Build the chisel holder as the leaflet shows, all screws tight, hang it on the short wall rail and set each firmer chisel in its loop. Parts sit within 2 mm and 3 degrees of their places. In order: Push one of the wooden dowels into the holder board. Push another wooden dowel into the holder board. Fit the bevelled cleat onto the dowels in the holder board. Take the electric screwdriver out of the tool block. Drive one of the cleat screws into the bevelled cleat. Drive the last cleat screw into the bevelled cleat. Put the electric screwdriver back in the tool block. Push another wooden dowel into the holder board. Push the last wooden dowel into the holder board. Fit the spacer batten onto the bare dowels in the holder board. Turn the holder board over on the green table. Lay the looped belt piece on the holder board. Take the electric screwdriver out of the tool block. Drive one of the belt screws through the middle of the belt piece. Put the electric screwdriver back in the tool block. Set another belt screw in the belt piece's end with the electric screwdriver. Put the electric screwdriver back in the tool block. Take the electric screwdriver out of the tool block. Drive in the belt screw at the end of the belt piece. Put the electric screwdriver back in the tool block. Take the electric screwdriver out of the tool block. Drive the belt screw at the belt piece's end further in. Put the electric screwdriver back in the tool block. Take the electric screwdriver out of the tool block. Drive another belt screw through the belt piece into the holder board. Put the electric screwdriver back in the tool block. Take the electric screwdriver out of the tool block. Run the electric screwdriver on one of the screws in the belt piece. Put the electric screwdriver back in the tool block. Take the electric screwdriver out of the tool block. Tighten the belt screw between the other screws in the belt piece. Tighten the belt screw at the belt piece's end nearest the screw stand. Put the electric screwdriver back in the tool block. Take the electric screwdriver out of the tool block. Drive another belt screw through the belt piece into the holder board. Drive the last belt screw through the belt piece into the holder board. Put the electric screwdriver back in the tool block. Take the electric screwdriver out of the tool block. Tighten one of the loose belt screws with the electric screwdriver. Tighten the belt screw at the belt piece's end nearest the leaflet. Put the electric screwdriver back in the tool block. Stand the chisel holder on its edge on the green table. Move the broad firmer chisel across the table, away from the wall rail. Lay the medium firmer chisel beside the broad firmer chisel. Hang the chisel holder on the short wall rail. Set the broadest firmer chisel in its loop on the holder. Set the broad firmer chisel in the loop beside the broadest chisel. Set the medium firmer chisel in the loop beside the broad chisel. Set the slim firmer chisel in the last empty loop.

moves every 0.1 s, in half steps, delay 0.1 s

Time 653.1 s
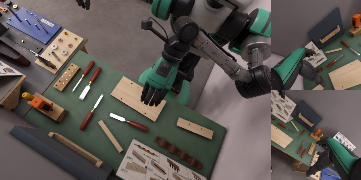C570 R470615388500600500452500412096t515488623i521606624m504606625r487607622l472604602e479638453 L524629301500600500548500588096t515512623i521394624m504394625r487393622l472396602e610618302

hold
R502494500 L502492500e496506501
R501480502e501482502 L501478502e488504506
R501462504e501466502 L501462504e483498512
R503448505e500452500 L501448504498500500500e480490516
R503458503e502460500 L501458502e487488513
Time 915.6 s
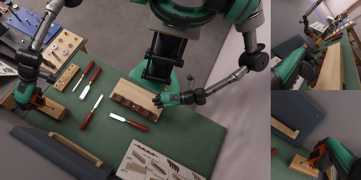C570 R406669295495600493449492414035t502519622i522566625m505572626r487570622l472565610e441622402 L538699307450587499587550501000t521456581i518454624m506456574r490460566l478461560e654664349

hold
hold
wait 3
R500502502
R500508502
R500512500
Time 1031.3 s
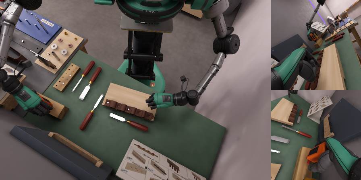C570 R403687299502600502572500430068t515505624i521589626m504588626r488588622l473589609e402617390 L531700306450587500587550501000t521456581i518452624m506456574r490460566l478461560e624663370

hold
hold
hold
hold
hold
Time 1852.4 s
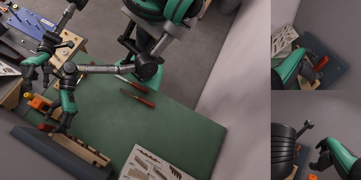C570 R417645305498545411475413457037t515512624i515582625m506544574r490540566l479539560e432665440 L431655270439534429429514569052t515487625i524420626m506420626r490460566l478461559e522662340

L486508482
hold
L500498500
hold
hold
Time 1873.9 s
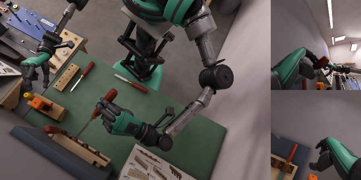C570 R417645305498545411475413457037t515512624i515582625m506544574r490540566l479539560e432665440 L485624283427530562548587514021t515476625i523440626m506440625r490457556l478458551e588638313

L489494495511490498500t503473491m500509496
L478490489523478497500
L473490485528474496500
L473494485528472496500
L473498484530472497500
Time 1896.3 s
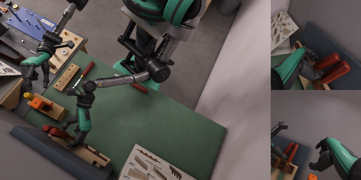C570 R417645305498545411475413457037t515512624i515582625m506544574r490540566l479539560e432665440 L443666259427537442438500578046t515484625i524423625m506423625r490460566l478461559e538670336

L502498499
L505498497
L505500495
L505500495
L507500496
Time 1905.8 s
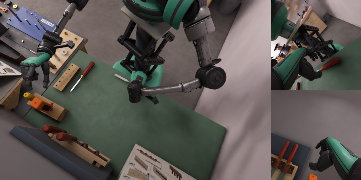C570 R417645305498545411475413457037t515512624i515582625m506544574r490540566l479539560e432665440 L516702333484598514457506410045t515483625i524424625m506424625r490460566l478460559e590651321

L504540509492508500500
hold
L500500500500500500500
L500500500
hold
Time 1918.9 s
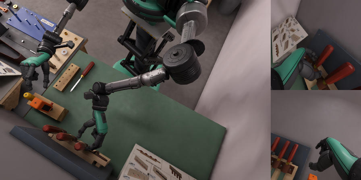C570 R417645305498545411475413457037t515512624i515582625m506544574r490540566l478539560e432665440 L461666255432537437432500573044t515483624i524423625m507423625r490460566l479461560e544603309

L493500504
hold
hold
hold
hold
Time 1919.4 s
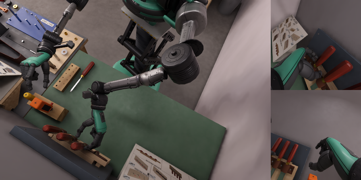C570 R417645305498545411475413457037t515512624i515582625m506544574r490540566l478539560e432665440 L460666256432537437432500573045t515483624i524423625m507423625r490460566l479461560e543603309

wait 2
L498498501
hold
L497500503
L498500501
hold
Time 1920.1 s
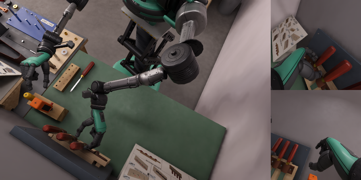C570 R417645305498545411475413457037t515512624i515582625m506544574r490540566l478538560e432665440 L459666256432537437432500573045t515483624i524423625m507423625r490460566l479461560e542603309

hold
hold
hold
L504498501
L506498501
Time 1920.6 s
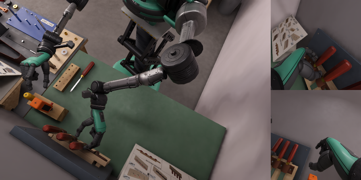C570 R417645305498545411475413457037t515512624i515582625m506544574r490540566l478539560e432665440 L459666256432537437432500573045t515483624i524423625m507423625r490460566l479461560e542603309

L513496505
L520490513
L538480529
L550474542
L538480531
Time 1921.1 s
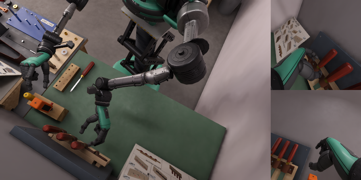C570 R417645305498545411475413457037t515512624i515582625m506544574r490540566l479539560e432665440 L465663260432537437432500574044t515483624i524423625m507423625r490460566l479461560e547601308

L516492512500500500500
hold
hold
L498500500
hold
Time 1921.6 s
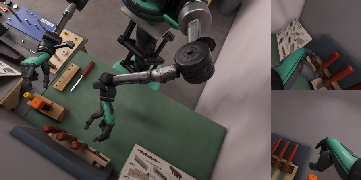C570 R417645305498545411475413457037t515512624i515582625m506544574r490540566l479539560e432665440 L469662263432537437432500574044t515483624i524423625m507423625r490460566l479461560e552599308

hold
R474494525500494500500 L495506519506488508500
R448490549500488500500 L489514537513476515500
R429486566500484500500 L483516545516470518500
R429484568500484500500 L483516545516468518500e455514508
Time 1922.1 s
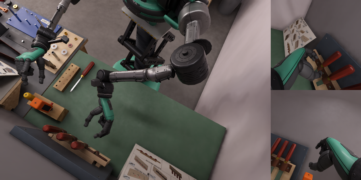C570 R411644311503545411478413456037t515512624i515582625m506544574r490540566l479539560e426659445 L468663267436536432425491565044t515483624i524423625m507423625r490460566l479461560e548601308

R429482566500484500500 L486516544516470520500
R434484565500484500500 L488516544516470520500
R434486565502486499500 L490518543516470518500
R437488559502486499500 L488518542516470518500
R458492538 L486516542516470520500
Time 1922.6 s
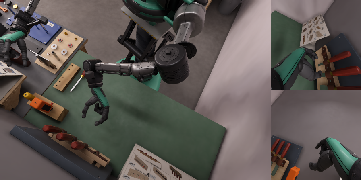C570 R393640328515545412484413453037t515512624i515582625m506544574r490540566l479539560e414637460 L465668279450537421414469540044t515483624i524423625m507423625r490460566l479461560e537606310

L486514542514470520500
L486516542516470518500
L486516542516470518500
L486516542516470520500
L486516542516470520500e470510516
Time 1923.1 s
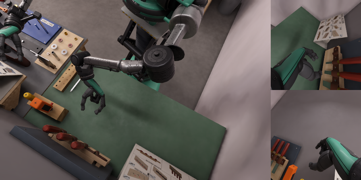C570 R390639332517545413485413452037t515512624i515582625m506544574r490540566l479539560e413632462 L462672290467542415414450510044t515483624i524423625m507423625r490460566l479461560e529612313

L486514542516470520500e472498516
L487512540514470520500
L487514540516470518500
R500498500 L489516540516470518500
L488516542516470520500
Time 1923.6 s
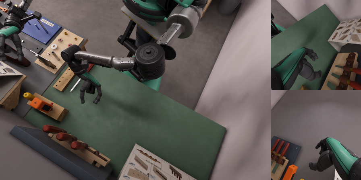C570 R390639332517545413485413452037t515512624i515582625m506544574r490540566l479539560e413632462 L459677301483549415426437479044t515483624i524423625m507423625r490460566l479461560e522615317

L488516542516472520500
L486516542516472520500
L487514540516470520500
L487516540516470520500
L487514540516470518500
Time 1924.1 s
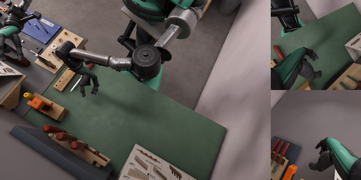C570 R390639332517545413485413452037t515512624i515582625m506544574r490540566l479539560e413632462 L456681312496559420447430451044t515483624i524423625m507423625r490460566l479461560e520620319

L489514540516470518500
L489512537514472518500
L495508523509482512500
hold
hold
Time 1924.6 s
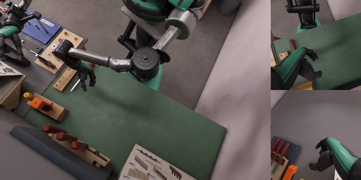C570 R390639332517545413485413452037t515512624i515582625m506544574r490540566l479539560e413632462 L454685320504568427469431434044t515483624i524423625m507423625r490460566l479461560e519624320

hold
hold
L496506518506488508500
L490512533513476515500
L489516540516470520500
L489514540516470520500
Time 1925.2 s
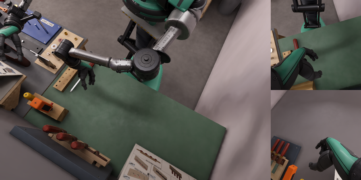C570 R390639332517545413485413452037t515512624i515582625m506544574r490540566l479539560e413632462 L453686324506572430478433429044t515483624i524423625m507423625r490460566l479461560e520625319

L489514539516470520500
L489516539516470520500
L489516539516470520500
L491514541516470518500
L491514539516470518500
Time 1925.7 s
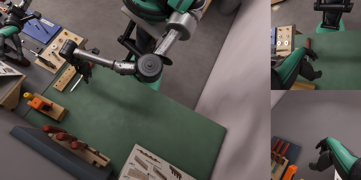C570 R390639332517545413485413452037t515512624i515582625m506544574r490540566l479539560e413632462 L450691335510582444511443419044t515483624i524423625m507423625r490460566l479461560e524631318

L491516539516470520500
L491516539516470520500
L489514539516470520500
L489514539516470520500
L491516539516470520500
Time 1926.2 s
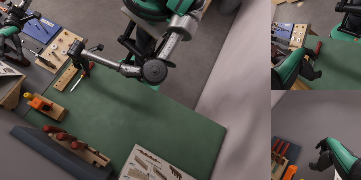C570 R390639332517545413485413452037t515512624i515582625m506544574r490540566l479539560e413632462 L447695346509591459542459419044t515483624i524423625m507423625r490460566l479461560e529637317

L493516539516470520500
L493516539516470520500
L493516539516470520500
L491516539516470520500
L491516539516470520500
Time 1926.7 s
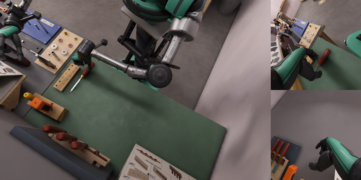C570 R390639332517545413485413452037t515512624i515582625m506544574r490540566l479539560e413632462 L445699357501597474569480430044t515483624i524423625m507423625r490460566l479461560e535644317

L493520539514472520500e528560523
L493536531511478515500e532582540
L495552521508484510500e528580548
L496540509504490507500e519548531
Le509518512
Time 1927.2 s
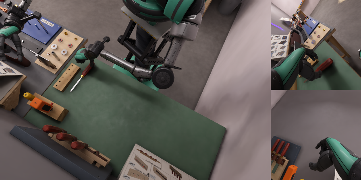C570 R390639332517545413485413452037t515512624i515582625m506544574r490540566l479539560e413632462 L442707365492599485584498446044t515483624i524423625m507423625r490460566l479461560e542660324

hold
R500500500
hold
hold
L497532497500498500500e505526522
L495564495500496500500e511548542
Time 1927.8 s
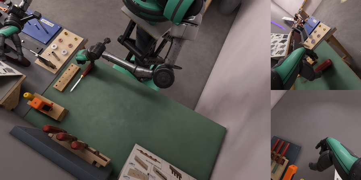C570 R390639332517545413485413452037t515512624i515582625m506544574r490540566l479539560e413632462 L442709366491598485585500448044t515483624i524423625m507423625r490460566l479461560e543662325

L497568495e512548546
L497546495e510534537
L499522498e505518522
hold
L502502500
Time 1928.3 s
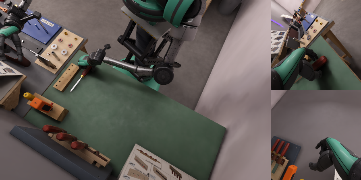C570 R390639332517545413485413452037t515512624i515582625m506544574r490540566l479539560e413632462 L441722365491599485586500449044t515483624i524424625m507423625r490460566l479461560e546671334

hold
hold
Lt500494500i500504500m500505500
hold
Lt500495500i500504500m500505500
Lt500496500i500504500m500505500
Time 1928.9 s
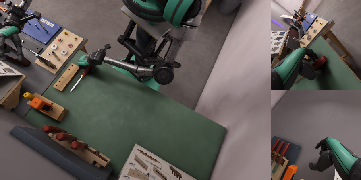C570 R390639332517545413485413452037t515512624i515582625m506544574r490540566l479539560e413632462 L441722365490598485586501449037t515479624i523425625m507427625r490460566l479461560e546671334

Lt500496500i500504500m500505500
Lt500496500i500505500m500505500
Lt500496500i500505500m500505500
Lt500496500i500505500m500505500
Lt500501500i500505500m499500500
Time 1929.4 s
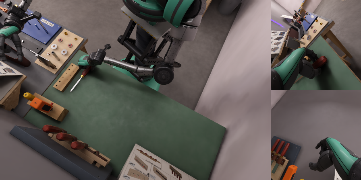C570 R390639332517545413485413452037t515512624i515582625m506544574r490540566l479539560e413632462 L441722365490598485586501449027t515474625i523429625m507434626r490460566l479461560e546671334

Li500505500
Li500506500
Li500506500
Li500507500m501500500
L502498499t500496499i500503499m501502499l500500499
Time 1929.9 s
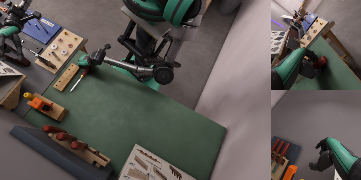C570 R390639332517545412485413452037t515512624i515582625m506544574r490540566l479539560e413632462 L441722365490598485586501449026t515475625i524435626m506434626r490460566l479461560e546671334

L502490499t501488498i499505498m500505498r500499498l500500498
L500472500t502482495i499507497m500508497r500500497l500500497
L500452500t502484496m500507498r500500497l501500497
L500442500500498498500t501488497i499507498m500505498r500500497
L500440500t501487497i499508498m499506498r500500497l501499498
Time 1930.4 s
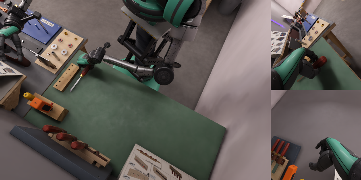C570 R390639332517545413485413452037t515512624i515582625m506544574r490540566l479539560e413632462 L441717365491598485586500449022t515472624i524436626m507435625r490460563l479461557e546670333

L500452500t501485496i499509497m499507497r500500497l500500498
L500476500t501483495m499508497r500500497l500500498
Li498509497r500499497l500500498
L500498500t502483495r500499497l500499498
Ll500499498
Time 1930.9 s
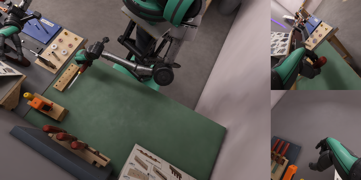C570 R390639332517545413485413452037t515512624i515582625m506544574r490540566l479539560e413632462 L441708365492599485587500450022t515473624i524436625m506435625r490460559l479460554e544669332

hold
Lr500499499l500499499
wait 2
L505484481494512490500r499499499l500499499
L509468459490524481500
L512458449489530477500
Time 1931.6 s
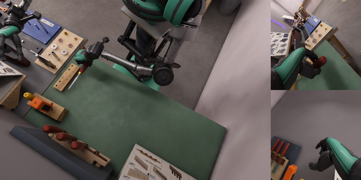C570 R390639332517545413485413452037t515512624i515582625m506544574r490540566l479539560e413632462 L442707363494599484585497447022t515473624i523436625m506435625r490458556l478458551e543667331

L514458450489530477500
L513458452487528476500
L513458452487528475500
L513460452489530475500
L511460451489530475500
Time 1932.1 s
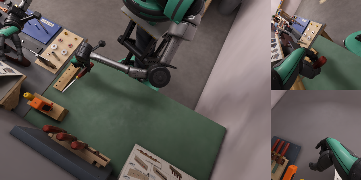C570 R390639332517545413485413452037t515512624i515582625m506544574r490540566l479539560e413632462 L446696350508596473566474429022t515472624i523436625m506435625r490458556l478458551e535656324

L513460452487528476500
L513460452487528476500
L513460452487528476500
L513460452489528475500
L513460452489528475500
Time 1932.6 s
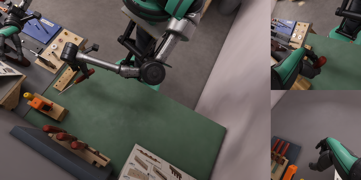C570 R390639332517545413485413452037t515512624i515582625m506544574r490540566l479539560e413632462 L449686336519589459538455419022t515472624i523436625m506435625r490458556l478458551e527645322

L513460452487528476500e472446496
L513460454487528476500e479434491
L515460452487528476500e479428491
L515462452489528477500e482430496
L515462452489528477500e484434500
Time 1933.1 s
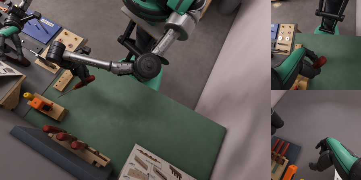C570 R390639332517545413485413452037t515512624i515582625m506544574r490540566l479539560e413632462 L453675323525579444505441419022t515472624i523436625m506435625r490458556l478458551e520630320

L515462452487528476500e483436504
L515464452487528475500e484440509
L516462450489528477500t501484495r500499500e490442508
L518462451489528477500e492444508
L517462453487530476500e493444511
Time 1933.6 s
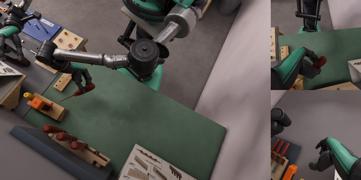C570 R390639332517545413485413452037t515512624i515582625m506544574r490540566l479539560e413632462 L457665310524567430472436429022t515472624i523436625m506435625r490457556l478458551e516614321

L517464453487530476500e493450511
L515462452489528477500e496460509
L515464452489528475500
L516460450487528476500
L518462451487528476500
